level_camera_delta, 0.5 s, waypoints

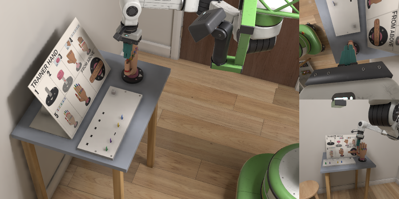R -55 1443 1473, -6 98 -17, -95 0 33, 1. Base. Camera 1641, 2 76 65, 100 -3 0

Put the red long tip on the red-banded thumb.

R498515500500500500499 B500500500
